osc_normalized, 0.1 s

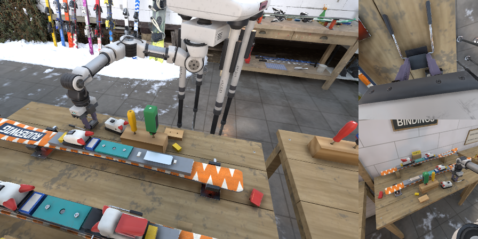R 798 -227 38, 0 -1 -100, -96 -29 0, 41. Base. Camera 1037 445 604, -61 -41 -67, -58 82 3

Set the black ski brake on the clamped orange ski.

[0.004, 0.046, 0.134, 0.000, 0.000, 0.106, 0.44, 0.000, 0.000, 0.000]
